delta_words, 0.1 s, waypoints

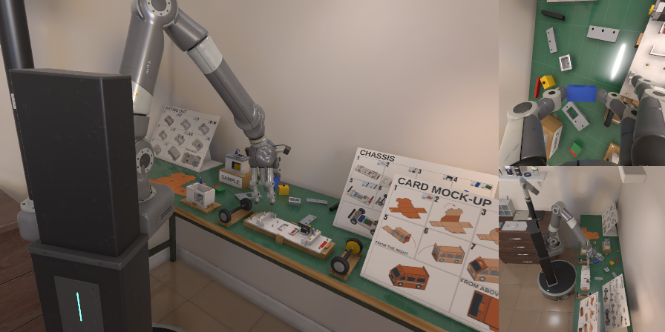R 117 411 1042, 38 88 27, -37 41 -83, 49, tips 0 -38 176, 30 96 176, 0 35 178, -30 96 176. Base. Camera 539, 2 33 95, 100 -7 0

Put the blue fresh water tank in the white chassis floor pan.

R right 4 down 22 near 107 tipnear 15 cw 9 tipleft 12 close 15t500506499i500500500m500491498r500500500 B500500500
